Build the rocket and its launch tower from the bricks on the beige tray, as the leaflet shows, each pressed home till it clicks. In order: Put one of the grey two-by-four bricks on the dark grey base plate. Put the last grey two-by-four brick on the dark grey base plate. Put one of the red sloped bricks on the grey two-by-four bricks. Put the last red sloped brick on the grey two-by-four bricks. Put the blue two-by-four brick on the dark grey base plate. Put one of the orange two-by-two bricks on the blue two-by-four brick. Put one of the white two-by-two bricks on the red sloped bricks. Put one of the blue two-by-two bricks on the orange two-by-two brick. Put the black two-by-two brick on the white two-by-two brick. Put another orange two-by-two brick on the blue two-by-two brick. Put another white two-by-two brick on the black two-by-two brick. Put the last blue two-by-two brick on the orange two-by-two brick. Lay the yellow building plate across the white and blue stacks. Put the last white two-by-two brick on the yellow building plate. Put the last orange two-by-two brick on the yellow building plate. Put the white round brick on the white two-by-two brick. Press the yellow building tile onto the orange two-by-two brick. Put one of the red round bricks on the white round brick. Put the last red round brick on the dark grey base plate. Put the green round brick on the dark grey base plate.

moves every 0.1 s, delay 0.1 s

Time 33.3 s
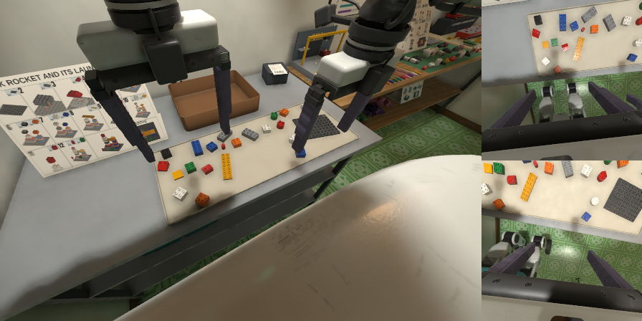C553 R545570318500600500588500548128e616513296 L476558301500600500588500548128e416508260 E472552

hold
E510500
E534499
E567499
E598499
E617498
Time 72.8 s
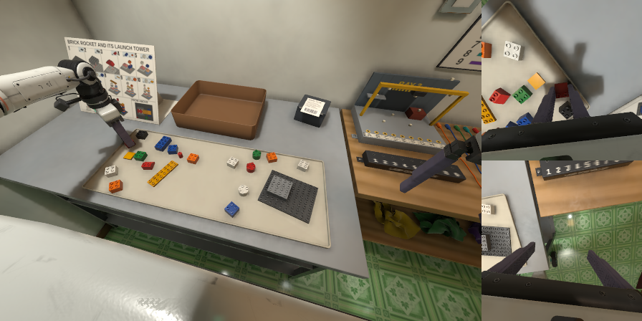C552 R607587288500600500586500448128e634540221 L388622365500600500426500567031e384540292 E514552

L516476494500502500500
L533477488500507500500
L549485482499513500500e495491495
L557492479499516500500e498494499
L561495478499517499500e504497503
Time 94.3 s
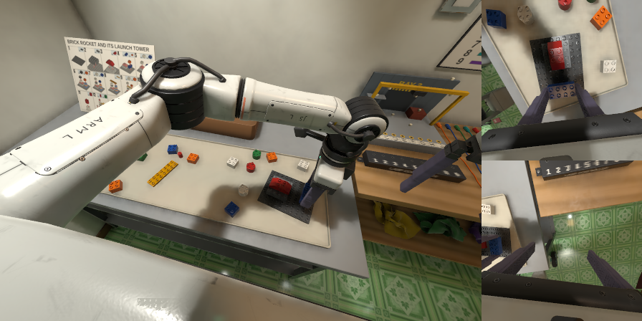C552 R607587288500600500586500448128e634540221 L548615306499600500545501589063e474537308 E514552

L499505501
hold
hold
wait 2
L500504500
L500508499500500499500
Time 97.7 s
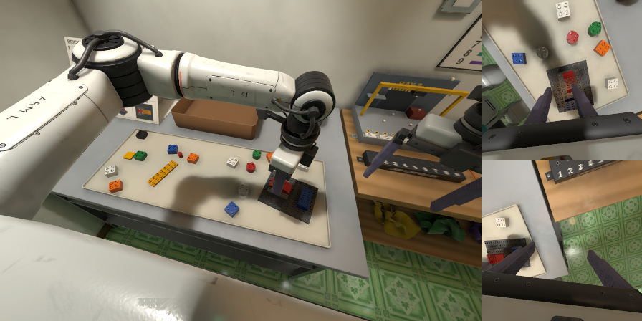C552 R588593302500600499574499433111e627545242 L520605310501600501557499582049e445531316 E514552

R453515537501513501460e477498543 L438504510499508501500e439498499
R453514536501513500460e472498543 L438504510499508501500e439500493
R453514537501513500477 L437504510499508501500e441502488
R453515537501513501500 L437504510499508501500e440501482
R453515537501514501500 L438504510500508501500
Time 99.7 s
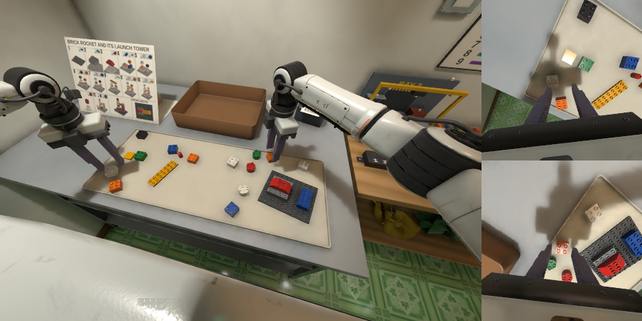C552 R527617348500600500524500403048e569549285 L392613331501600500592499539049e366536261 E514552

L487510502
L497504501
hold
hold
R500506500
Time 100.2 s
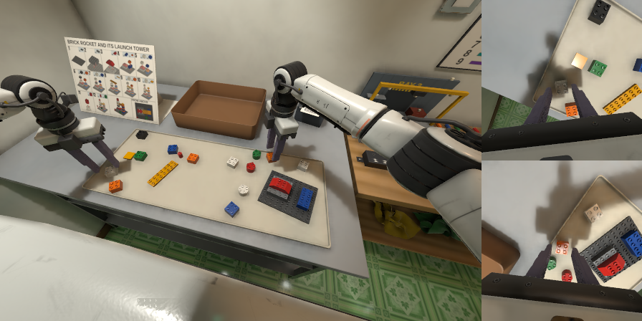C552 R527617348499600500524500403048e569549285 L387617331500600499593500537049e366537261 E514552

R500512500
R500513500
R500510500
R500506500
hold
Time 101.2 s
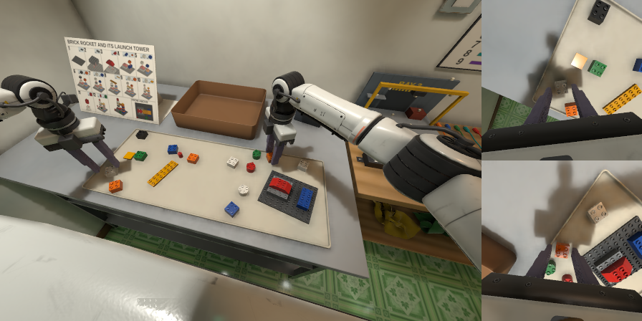C552 R527622348499600500524500403038e569552285 L387617331500600499593500537049e366537261 E514552

R500500500500500500462
hold
R501498499
R504489491
R509479482500497500500
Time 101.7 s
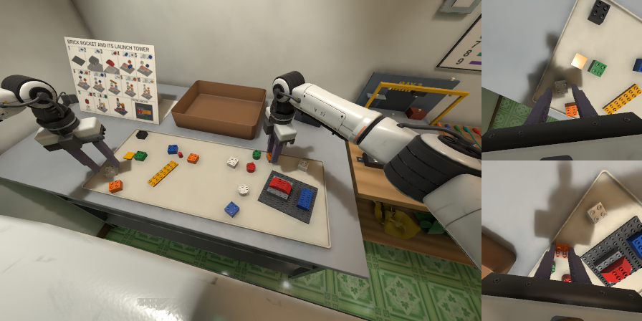C552 R528620346500600501524501403030e572551284 L387617331500600499593500537049e366537261 E514552

R515476471500488500500
R518478462499478500500
R520480456498474500500
R521482455498473500500
R521484455498472500500
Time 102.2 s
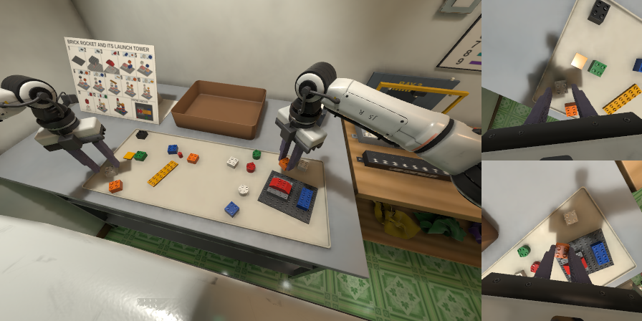C552 R538608327499600501558502418030e595549277 L387617331500600499593500537049e366537261 E514552

R521487455498473500500
R520496457499474500500
R518507461499476500500
R511517475498482499500
R505521489498490499500
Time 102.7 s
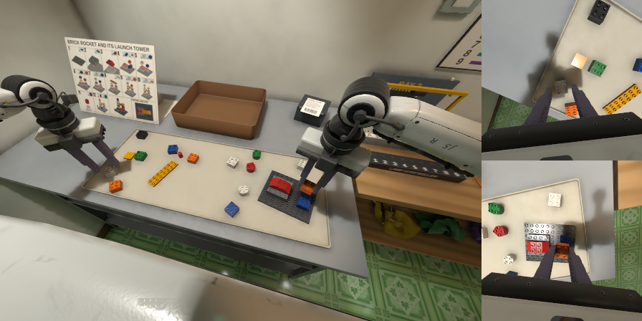C552 R547608307499600501586501449030e609549266 L387617331500600499593500537049e366537261 E514552

R501515497499496500500
hold
hold
R500500500
R500501500 L500501500
R500505500 L500506500
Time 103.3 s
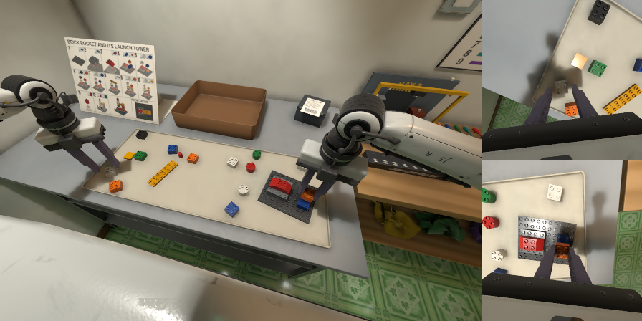C552 R548613305499600500589500454030e611551264 L387617331500600499593500537049e366537261 E514552

R500508501 L500512500
R500507501 L500513500
L500511500
L500506500
R499501500 L500502500
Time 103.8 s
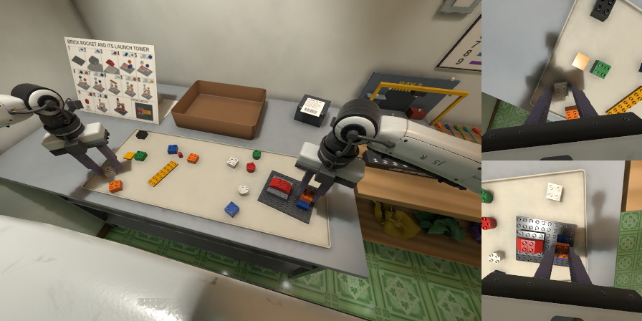C552 R548615306499600500589500454030e610552264 L387622331500600499593500537049e366537262 E514552

hold
R500502499
R500506499
R500511499
hold
R500508499
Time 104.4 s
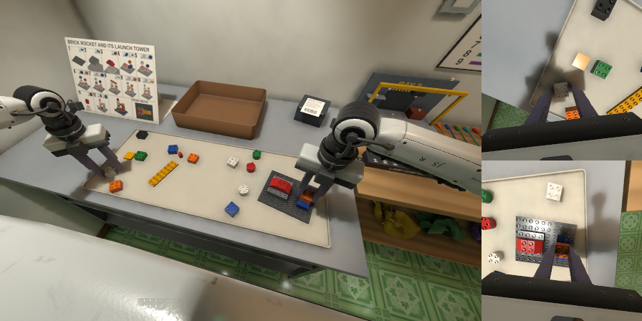C552 R548616306500600500589501454030e610553264 L387623331500600500593500537049e366537262 E514552

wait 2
R500504500
R499501500
R499500500
R499500500500500500514 L500500500500500500460
L500500500500500500460
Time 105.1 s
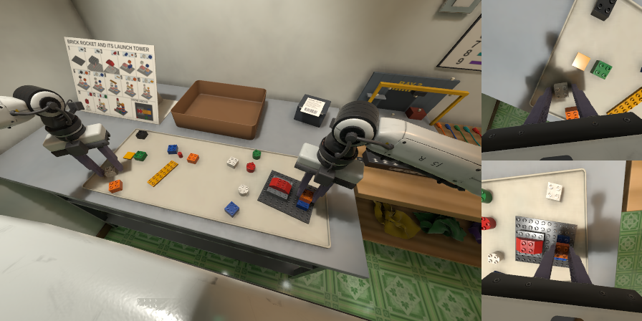C552 R548616306500600500589500454030e610552264 L387623331500600499593500537049e366537262 E514552

R500500500 L500500500500500500460
hold
L500500500500500500469
hold
R501498500 L501498500
R501485498 L507487499
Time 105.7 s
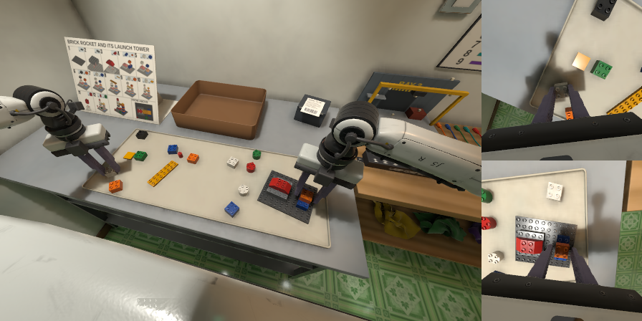C552 R548616306500600500589500454044e610552264 L387622331500600499593500537031e366537262 E514552

R503473493500501500504 L516477498500501500500
R511475478500506500500 L533477496500505500500
R520484462500511500500 L550483494500509500500
R524496455499513500500 L560489493500511500500
R523507456499512500500 L563493492499511500500
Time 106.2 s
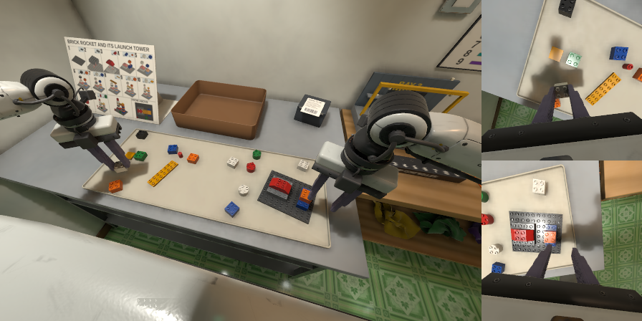C552 R555606292500600501582501443048e620548254 L408612329499600500596501526031e367536266 E514552

R517516466499509500500 L564496492499511499500
R511519478499506500500 L564496492500511499500
R505512489e504504490 L564496493500511499500e524489539
Re501503497 L563495493499511499500
L563494493500512499500
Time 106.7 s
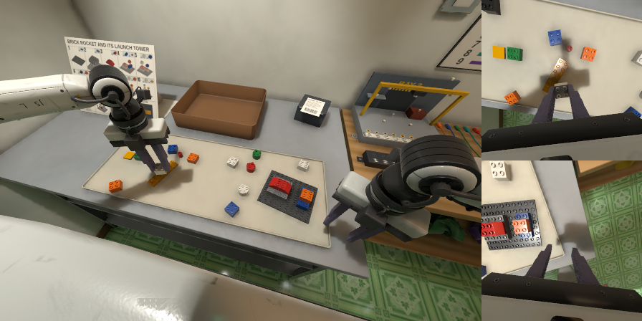C552 R561612281500600500576501435048e626550243 L443609325499600500600501506031e379533287 E514552

R500501500 L564496491500512499500
R500501500 L564496492500511499500
L564495493500511499500
L564495492500511499500
L564495492500511499500e557495527
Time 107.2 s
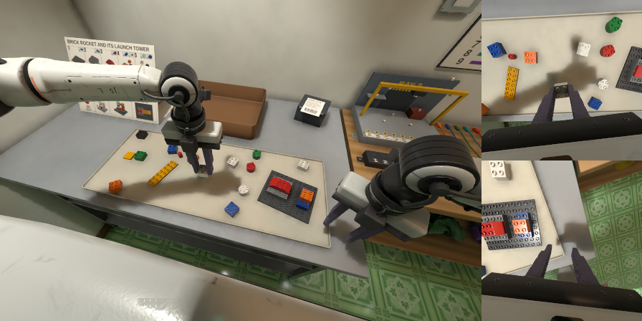C552 R561612281500600500576500435048e626551243 L478607321499600500599501484031e405532308 E514552

L564495493500511499500e557493521
L563495493500511499500
L563496493500511499500
L563496492500511499500
L557499493501510499500
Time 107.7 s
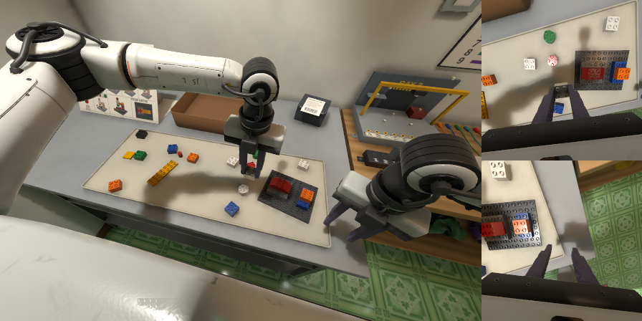C552 R561611281500600500576500435048e626550243 L513604317499600499593501464031e439530316 E514552

L549502494501509499500
L535507496500506499500
L521512499500503499500
L509509501
L502503501501500499500
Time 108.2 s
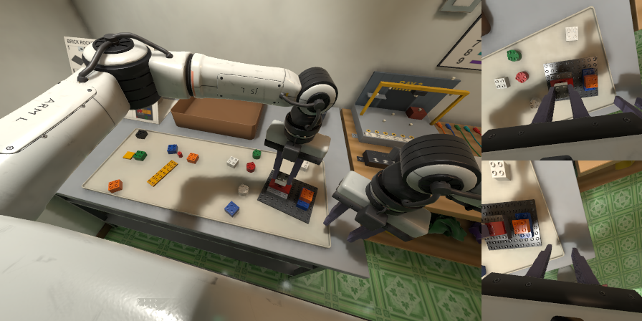C552 R561612281500600500576500435048e626550243 L530608315499600499589500455031e456533315 E514552

L500500500
hold
L500501501
L500505500
L499508499
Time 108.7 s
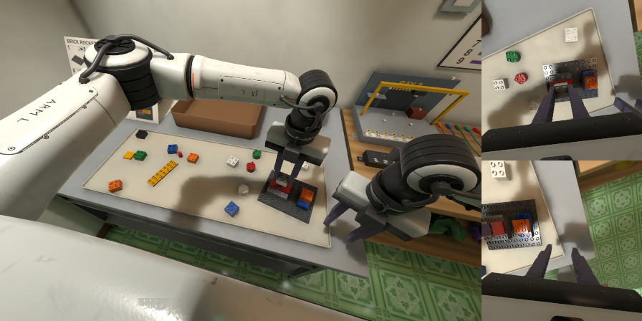C552 R561612281500600500576500435048e626550243 L530609315500600500589500455031e455533315 E514552

L499506500
L499503501
L500502500
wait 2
L501503500
L500508500
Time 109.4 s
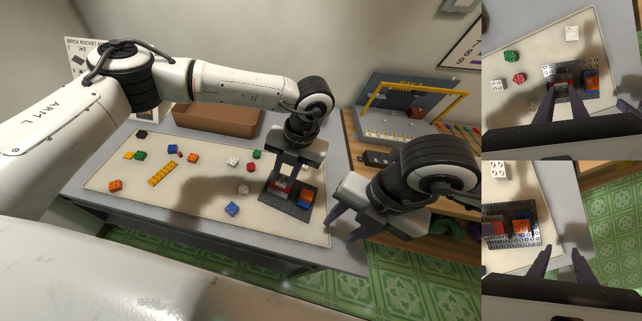C552 R561612281500600500576500435048e626550243 L530610315500600500589500455031e456534315 E514552

L500513500
L500512499
L500511499
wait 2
L500505500
L500500500500500500514
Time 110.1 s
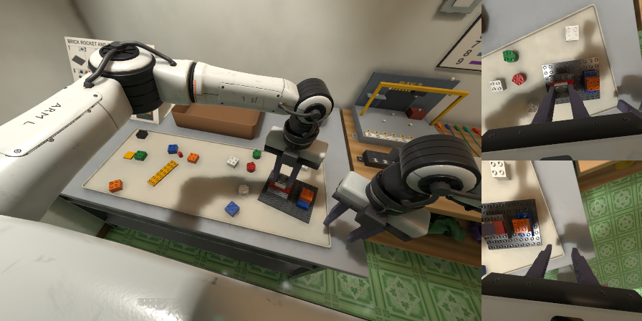C552 R561612281500600500576500435048e626551244 L530611315500600500589500455031e456534315 E514552

L500499500
hold
hold
L500497500
L500485500
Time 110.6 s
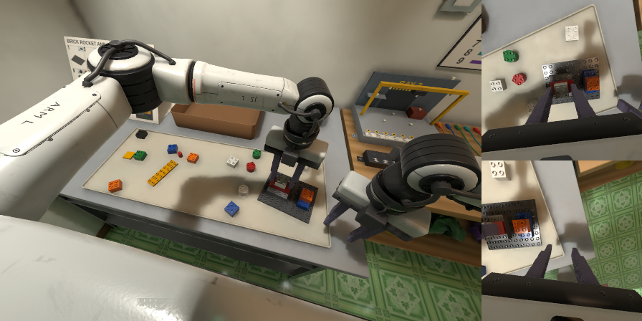C552 R561611281500600500576500435048e626550243 L530611315500600500589500455045e455534315 E514552

L496472502500498500504
L482468509500491500500
R498500500 L466472516499484500500
R486500504 L454485522499480500500
R473500507 L448498525500478500500e450494500
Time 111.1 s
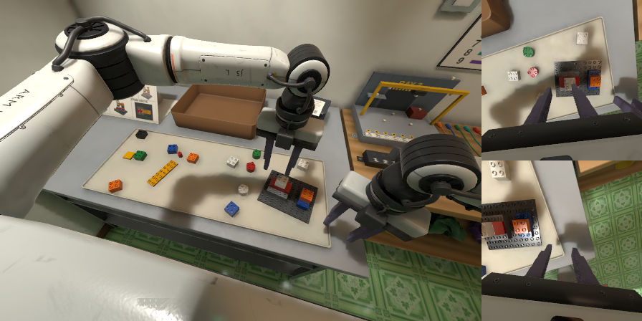C552 R560612281500600500576500435048e624551246 L520597320501600500596499470049e441527316 E514552

R462500510 L444505527500478501500
R454500512 L444506526499478501500
R448500514 L444508526499478501500
R445500514 L445508527500478500500
R445500514 L445507527500478500500
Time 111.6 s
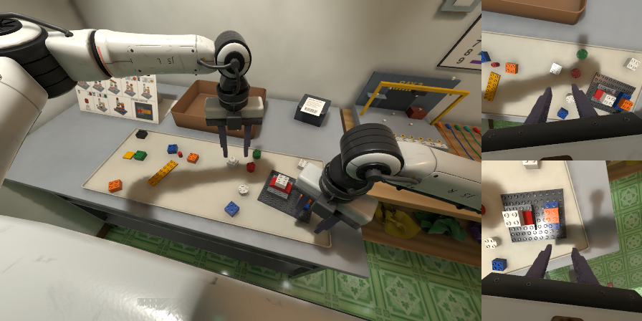C552 R536612287500600500576500435048e604555268 L489600334500600499599500513049e415528312 E514552

R445500514 L445507526500478501500
R445500514 L445507526500478501500
R446500514 L444507526500478501500e470501484
R449501513 L444507527500478501500
R455504512 L445507527501478501500
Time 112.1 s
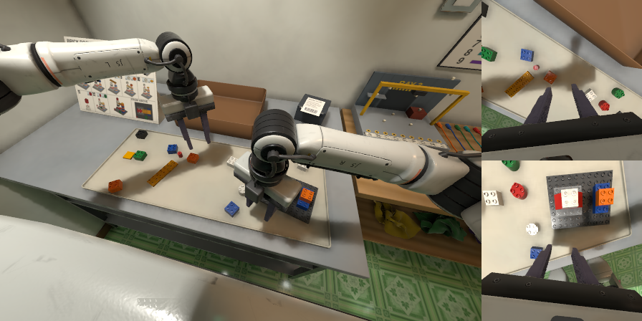C552 R506612294500600499576499435048e576555282 L458604348500600499585500552049e397531303 E514552

R467510509 L445508526501478501500
R479514506 L445507527500478500500
R491511503 L446507527500478500500
L446507526500478501500
L445507526501478501500
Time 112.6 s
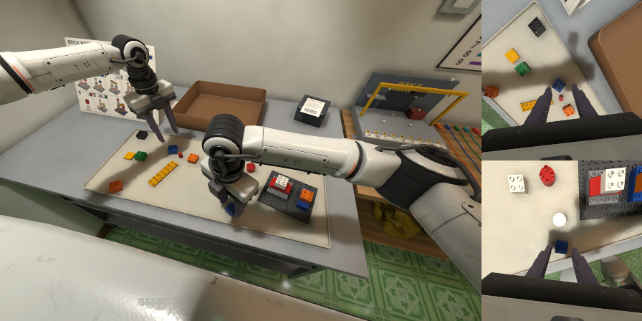C552 R493617298500600500576500435048e566557284 L428609363501600499556500583049e390534298 E514552

R500500500 L446507527501478501500
L449509525501479501500
L455511523501482501500
L466515517501487501500
L478516511501492501500
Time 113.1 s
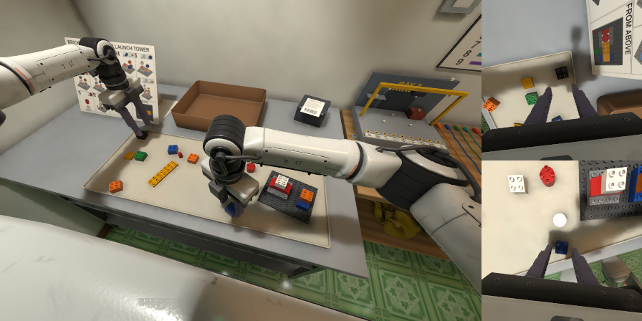C552 R493617298500600500576500435048e567557284 L400614375501600499521501598049e395538302 E514552

L490511506
hold
hold
hold
R500506501 L500500501500500500500
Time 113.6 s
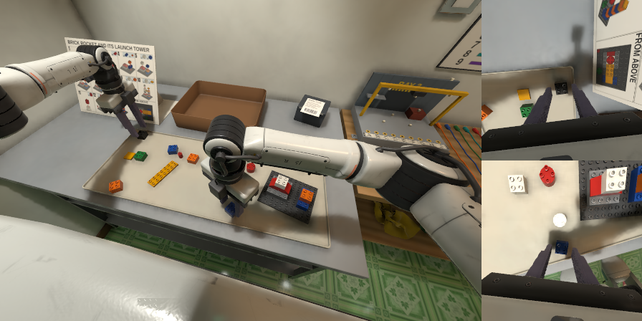C552 R493617298500600500576500435048e567557284 L396617377500600500516500599049e397540303 E514552

R500512501
R500514500
R500511500
R500506500
R500502500
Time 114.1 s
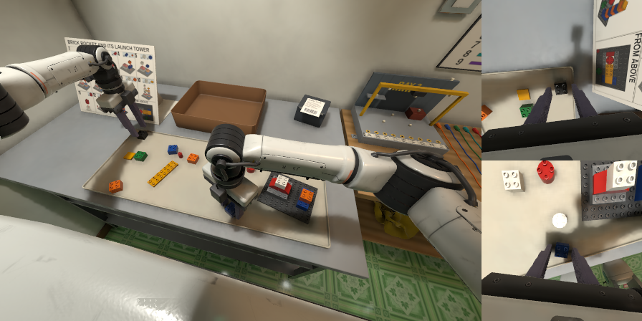C552 R493623298500600500576500435048e567559283 L396617378500600500516500599049e397540303 E514552

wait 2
R500500500500500500460
R500500500500500500460
R500500500500500500460
hold
R500500500500500500460
R500500500500500500469
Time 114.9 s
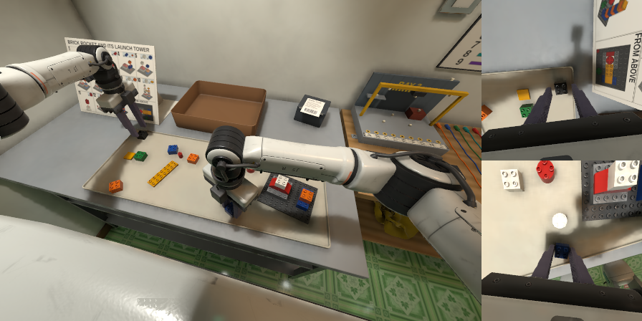C552 R493623298500600500576500435031e567559283 L396617378500600500516500599049e397540303 E514552

hold
hold
R505494501
R514482502500499500500e513495500
R528475504500498500500 Le500497500
R544474506500495499500
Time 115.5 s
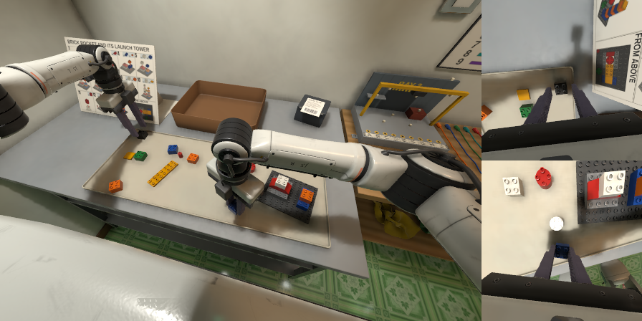C552 R499616299499600500577501436030e573557283 L396617377500600500516500599049e397539303 E514552

R555475508499493499500
R559476508499493500500
R560477508499493500500
R561478508500492499500e546475478
R558485507500493499500e541477476
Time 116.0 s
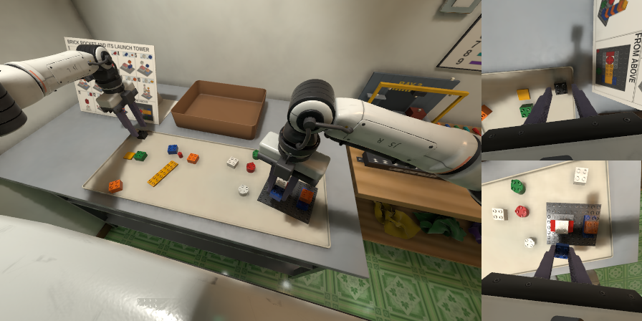C552 R531603303499600501585501448030e600547274 L396617377500600500516500599049e397539303 E514552

R552497506499494499500
R538510505499495499500
R520520503500497499500 L500500500
R507519501
R501510500
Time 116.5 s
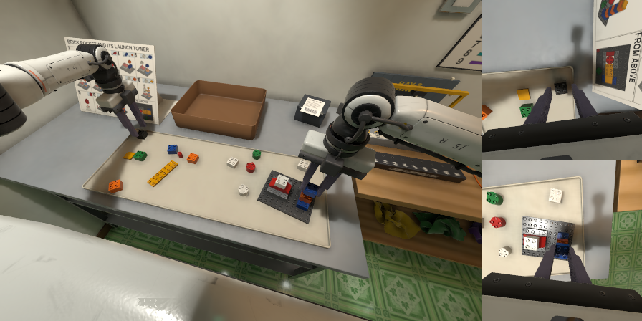C552 R548608306500600500589500454030e611547265 L396617377500600500516500599049e397539303 E514552

hold
hold
hold
R500504501 L500506500500499500500
R499508501500500501500 L501511499
R500506501 L501512499
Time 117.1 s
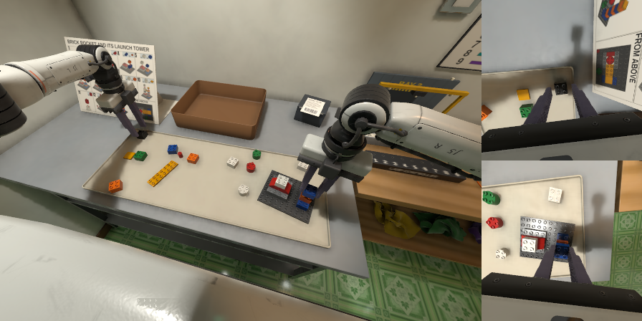C552 R548610306500600500589500454030e611548265 L396619377500600500515500599049e397540303 E514552

R501502501 L500509499
R499501501 L500505500
R499501500
hold
R500502499
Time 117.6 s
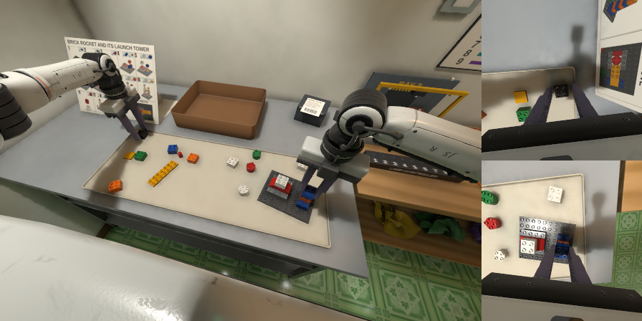C552 R548611306500600500589500454030e611548265 L396622377500600500515500599049e397541303 E514552

R500506499
R500511500
hold
R500508499
hold
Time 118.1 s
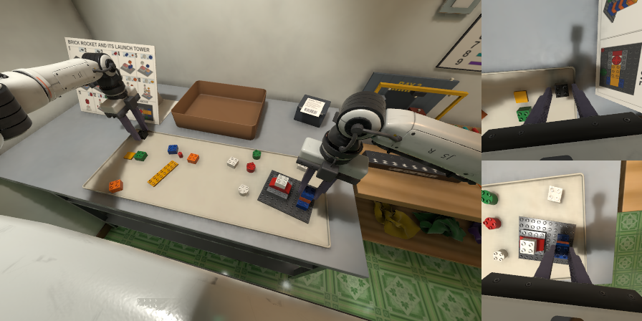C552 R548612306499600501589501454030e611549265 L397622377500600500515500599049e397541304 E514552

hold
R500504500
R500501500
R500500500
R500500500500500500514 L500500500500500500460
L500500500500500500460
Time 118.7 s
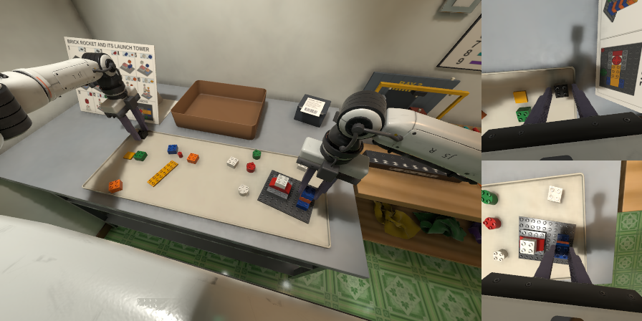C552 R548611306499600500589501454030e611549264 L397622377500600500516500599049e397541303 E514552

L500500500500500500460
hold
hold
L500500500500500500468
R500497500 L502499499
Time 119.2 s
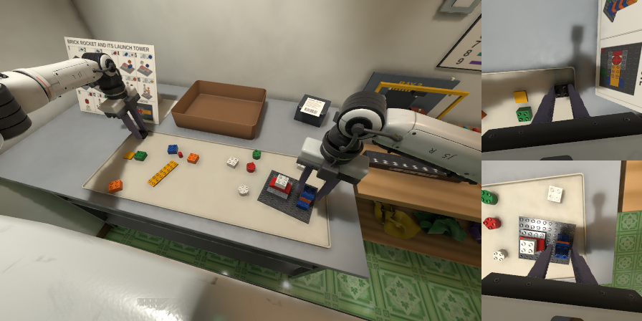C552 R548611306499600500589501454044e611549264 L397622377500600500516500599031e397541303 E514552

R502485501 L510491496
R508474504500500500504 L521482491500502500500
R525476510500501500500 L536482483500511500500
R541485518500502500500 L548487477500519500500
R551496522499502500500 L555490473499523499500
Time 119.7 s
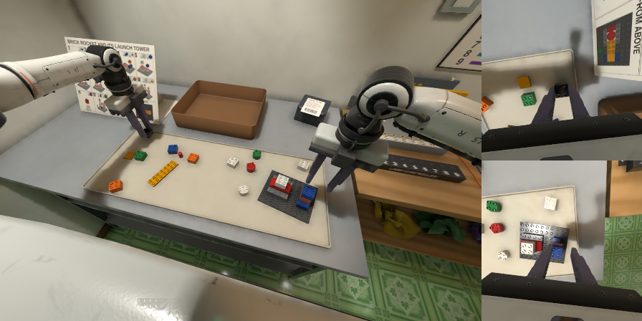C552 R558602311499600500588501453048e615544261 L412615370499600501530500595031e391536299 E514552

R555504523 L558490472499525499500
R556508524500502499500 L559492472499525499500e504493503
R555510524501503499500 L560492473499525499500e509493507
R551512522 L560492472499525499500e513495510
R546514519500501499500 L558492472499525500500e518496513
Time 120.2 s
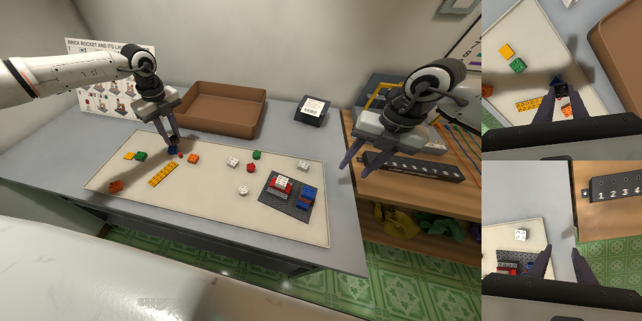C552 R587606323499600499586501450048e619544256 L444610355500600501570500571031e393533300 E514552

R535516515500501499500 L558491472499525500500e522496515
R522518510501501499500 L558492472499525499500e524496515
R510512505 L559492472499525499500e529494516
L559492472499525500500
R500500501 L558491473500525500500
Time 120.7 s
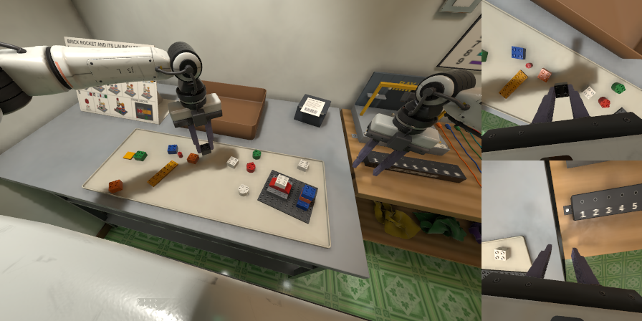C552 R598612328500600500586500449048e619545256 L476605340499600500595501530031e408530309 E514552

L558491473500525499500
L558492472500524499500
L558492472499524499500
L558492473500525499500
L557493473500524499500
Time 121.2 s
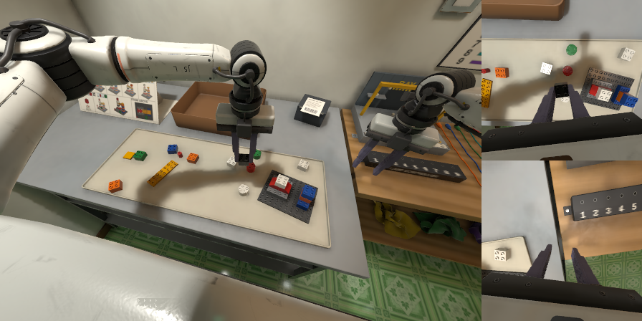C552 R598612328500600500586500449048e619545256 L508601325500600500599500483031e434529316 E514552

L552495475500522500500
L546499479500519499500e543498497
L533506485500513499500
L520511490500507499500
L509508496
